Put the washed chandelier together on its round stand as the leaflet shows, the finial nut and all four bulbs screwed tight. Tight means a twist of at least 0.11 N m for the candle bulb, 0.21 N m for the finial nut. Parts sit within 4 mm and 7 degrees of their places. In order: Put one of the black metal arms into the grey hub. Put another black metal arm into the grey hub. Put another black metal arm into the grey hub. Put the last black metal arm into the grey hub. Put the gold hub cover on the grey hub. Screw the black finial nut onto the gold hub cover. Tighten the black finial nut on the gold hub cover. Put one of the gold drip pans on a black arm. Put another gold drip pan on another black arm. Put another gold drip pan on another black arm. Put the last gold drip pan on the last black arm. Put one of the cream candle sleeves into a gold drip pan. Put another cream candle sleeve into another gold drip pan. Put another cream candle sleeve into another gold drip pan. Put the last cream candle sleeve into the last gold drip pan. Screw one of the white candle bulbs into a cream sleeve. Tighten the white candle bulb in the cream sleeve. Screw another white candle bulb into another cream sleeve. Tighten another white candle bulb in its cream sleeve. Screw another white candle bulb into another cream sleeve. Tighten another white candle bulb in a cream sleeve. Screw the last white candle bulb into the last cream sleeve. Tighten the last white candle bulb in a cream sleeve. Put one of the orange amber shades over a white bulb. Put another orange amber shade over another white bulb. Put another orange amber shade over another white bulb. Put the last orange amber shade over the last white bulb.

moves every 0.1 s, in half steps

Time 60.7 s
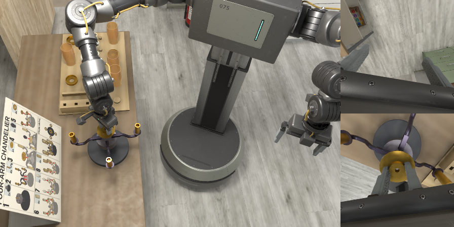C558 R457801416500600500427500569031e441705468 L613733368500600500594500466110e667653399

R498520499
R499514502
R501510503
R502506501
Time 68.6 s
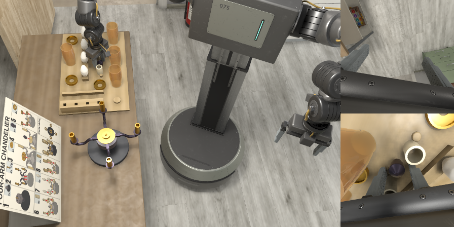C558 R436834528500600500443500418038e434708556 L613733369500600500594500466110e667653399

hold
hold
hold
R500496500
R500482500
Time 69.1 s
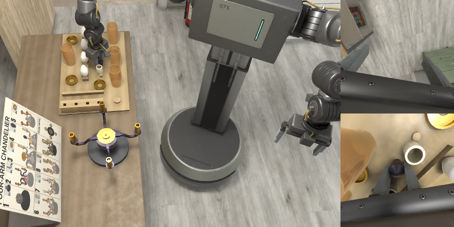C558 R436834528500600500443500418028e434708556 L613733369500600500594500466110e667653399

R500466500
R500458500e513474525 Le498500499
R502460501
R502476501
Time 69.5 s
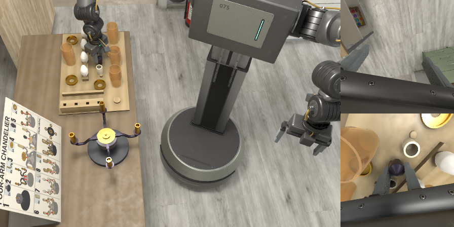C558 R436826528500600500443500418028e437704561 L613733369500600500594500466110e667653399

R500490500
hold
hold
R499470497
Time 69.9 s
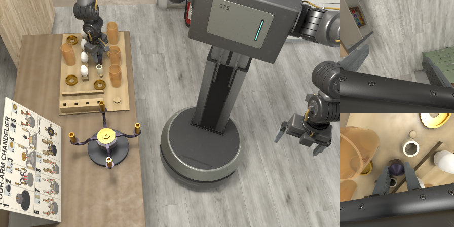C558 R436825528500600500443500418028e437703562 L613733369500600500594500466110e667653399

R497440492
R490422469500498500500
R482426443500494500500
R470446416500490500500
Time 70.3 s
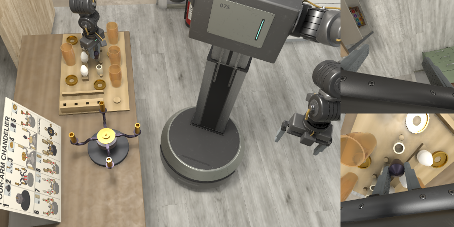C558 R433810520500600500445499416028e440699566 L614732369500600500594500466110e667653399

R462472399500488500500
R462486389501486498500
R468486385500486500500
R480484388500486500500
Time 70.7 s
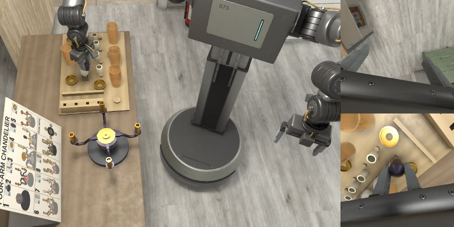C558 R426807498500600500453500412028e433705552 L613733368500600500594500466110e667653399

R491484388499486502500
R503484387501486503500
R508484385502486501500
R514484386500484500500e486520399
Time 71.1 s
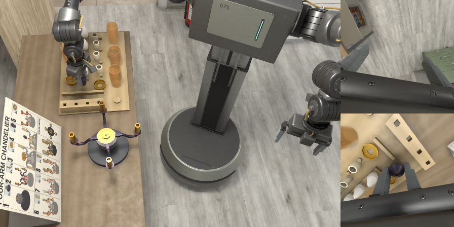C558 R427803474500600500463500407028e428713533 L613733369500600500594500466110e667653399

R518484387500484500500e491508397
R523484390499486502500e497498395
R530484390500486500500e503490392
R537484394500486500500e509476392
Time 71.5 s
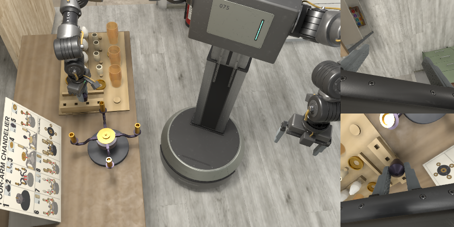C558 R432800451500600500473500404028e427713511 L613732369500600500594500466110e667652399

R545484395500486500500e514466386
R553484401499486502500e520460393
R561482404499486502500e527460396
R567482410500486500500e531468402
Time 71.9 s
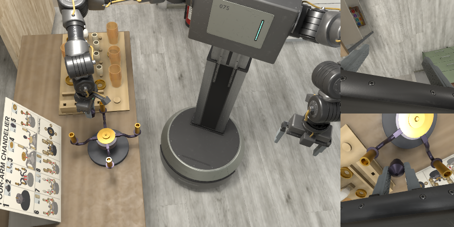C558 R443797431500600500483500402028e431706488 L613733368500600500594500466110e667653399

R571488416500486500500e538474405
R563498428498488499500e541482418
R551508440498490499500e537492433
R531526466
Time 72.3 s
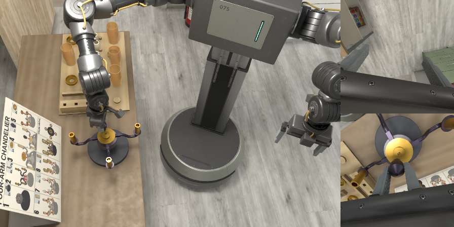C558 R455797417500600500491500400028e439702471 L614733368500600500594500466110e667653399

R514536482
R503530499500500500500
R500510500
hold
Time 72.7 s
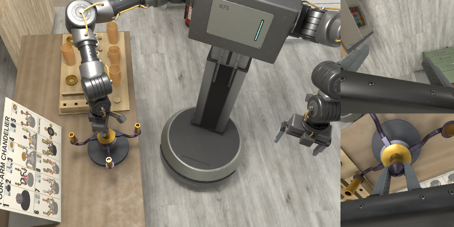C558 R456802416500600500491500400028e441705468 L613733369500600500594500466110e667653399

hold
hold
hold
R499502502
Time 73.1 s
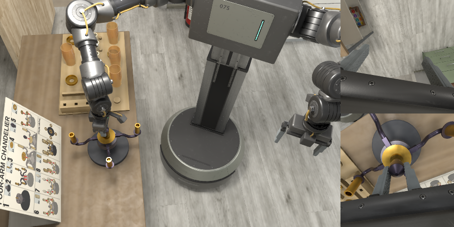C558 R456802416500600500491500400028e441705468 L613733368500600500594500466110e667653399

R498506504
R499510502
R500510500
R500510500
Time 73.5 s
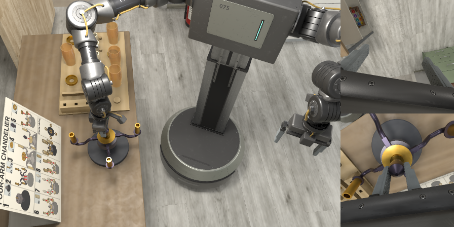C558 R456804416500600500491500400028e441706468 L613733369500600500594500466110e667653399

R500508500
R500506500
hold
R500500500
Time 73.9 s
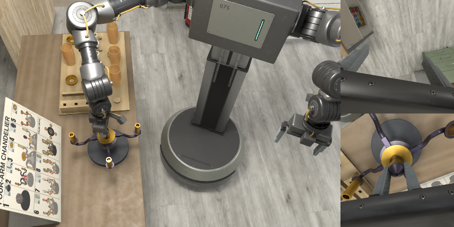C558 R456805416500600500491500400028e441706467 L613733369500600500594500466110e667653399

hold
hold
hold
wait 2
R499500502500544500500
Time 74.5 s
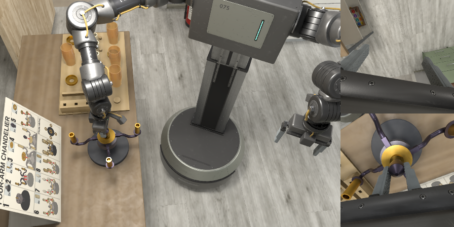C558 R456805416500600500491500400028e441706468 L613733369500600500594500466110e667653399

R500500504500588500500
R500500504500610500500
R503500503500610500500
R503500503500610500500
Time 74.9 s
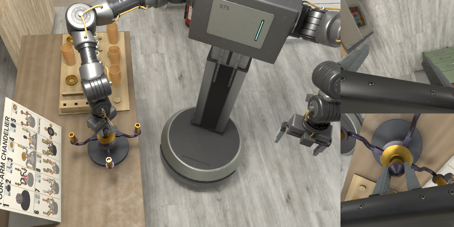C558 R456805416500600500429500429028e440710469 L613733368500600500594500466110e667653399

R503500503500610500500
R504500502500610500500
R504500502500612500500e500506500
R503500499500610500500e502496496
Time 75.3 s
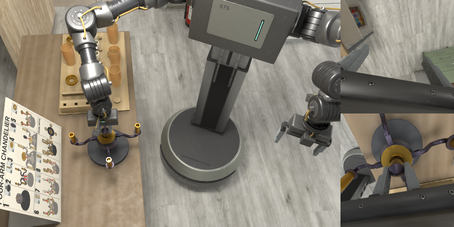C558 R457805417500600500400500500028e440713470 L613733368500600500594500466110e667653399

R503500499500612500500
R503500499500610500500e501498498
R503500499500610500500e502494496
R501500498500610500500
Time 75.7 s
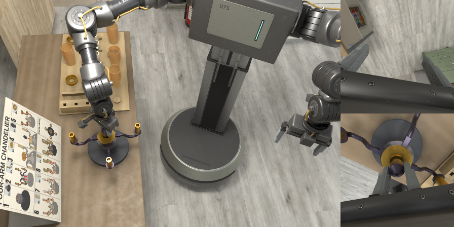C558 R458805416500600500430500571028e440712469 L613733368500600500594500466110e667653399

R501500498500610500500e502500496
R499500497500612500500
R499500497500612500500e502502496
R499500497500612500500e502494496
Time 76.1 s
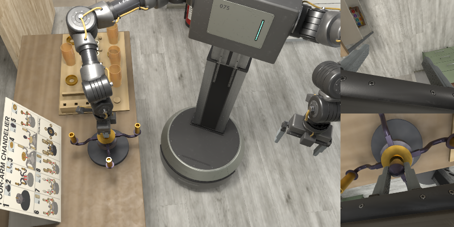C558 R458805416500600500501500600028e441713469 L613733368500600500594500466110e667653399

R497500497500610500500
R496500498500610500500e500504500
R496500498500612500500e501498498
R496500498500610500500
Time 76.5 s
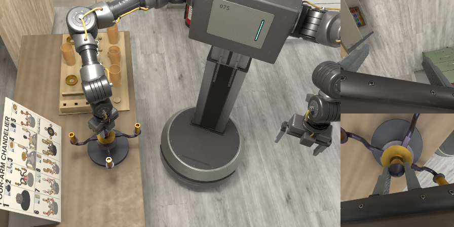C558 R458805415500600500572500569028e441713469 L613733368500600500594500466110e667653399

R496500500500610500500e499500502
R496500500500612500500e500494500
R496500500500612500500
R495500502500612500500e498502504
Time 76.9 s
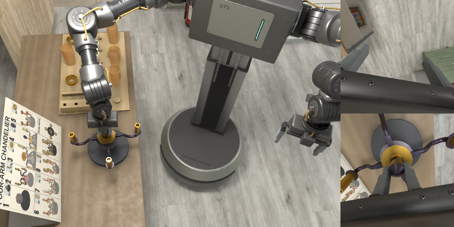C558 R457805415500600500600500498028e441713469 L613733368500600500594500466110e667652399

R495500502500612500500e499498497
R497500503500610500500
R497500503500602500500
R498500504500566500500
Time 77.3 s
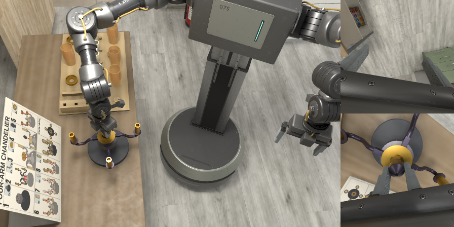C558 R456805415500600500570500429028e440714469 L613733368500600500594500466110e667653399

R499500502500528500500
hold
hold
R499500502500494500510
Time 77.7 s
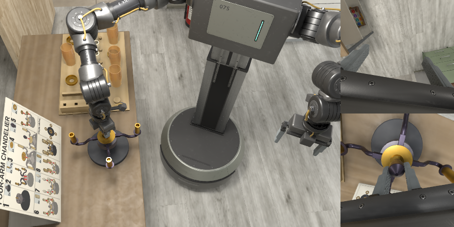C558 R456805415500600500561500421028e440715470 L613733368500600500594500466110e667653399

R500500500500484500509
R502500501500448500500e502486496
R503500499500412500500
R505498498500390500500
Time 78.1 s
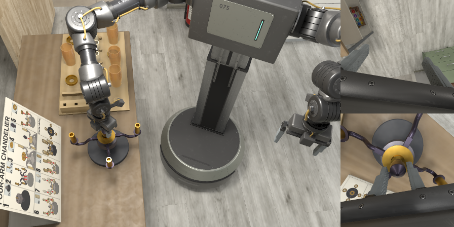C558 R456805415500600500584500445037e441713469 L613732369500600500594500466110e667652399

R505500498500386500500
R504500500500386500500e503480493
R501500503500386500500
R501498503500386500500
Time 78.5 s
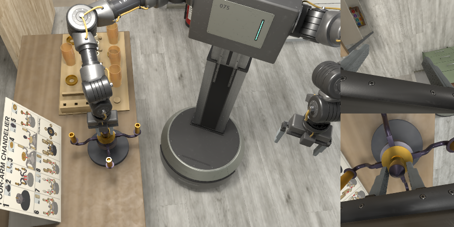C558 R457805415500600500597500524037e441709468 L613733368500600500594500466110e667653399

R504498502500386500500
R503500503500386500500e503478493
R501500503500386500500
R499498502499386502500
